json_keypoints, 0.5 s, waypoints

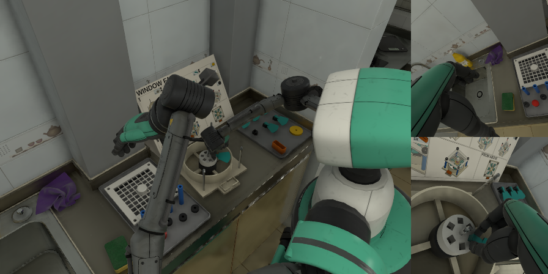R 481 -228 855, -5 -8 -100, 38 -92 5, 2, tips 16 35 125, 16 59 126, 6 45 63, -10 43 56, -22 42 51. L 424 172 1247, 0 0 -100, -100 0 0, 96, tips 15 12 123, 21 -106 124, 4 -106 125, -13 -107 122, -28 -104 102. Base. Camera 110 507 1719, 36 -64 -69, -87 -49 1
{"right": {"points": [487.5, -218.5, 974.1, 477.3, -217.9, 854.0, 485.5, -237.8, 855.1], "thumb": [15.5, 35.2, 124.7], "index": [15.6, 58.7, 125.8], "middle": [6.3, 45.0, 63.2], "ring": [-9.8, 42.7, 56.4], "little": [-21.8, 41.7, 51.3]}, "left": {"points": [424.0, 172.5, 1366.7, 366.0, 172.3, 1246.7, 482.0, 172.4, 1246.8], "thumb": [15.1, 12.0, 123.1], "index": [21.1, -105.7, 124.2], "middle": [4.0, -106.2, 125.3], "ring": [-12.5, -106.9, 121.6], "little": [-28.1, -104.4, 102.2]}, "base": [0.0, 0.0, 0.000]}

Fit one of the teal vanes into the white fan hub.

{"right": {"points": [487.9, -214.7, 973.6, 477.4, -212.4, 853.7, 480.1, -232.1, 854.7], "thumb": [15.5, 35.7, 124.2], "index": [15.7, 58.2, 125.3], "middle": [6.2, 45.0, 63.4], "ring": [-9.8, 42.1, 56.7], "little": [-21.4, 41.3, 51.9]}, "left": {"points": [423.5, 172.4, 1367.0, 365.6, 172.1, 1246.9, 481.6, 172.2, 1247.0]}}
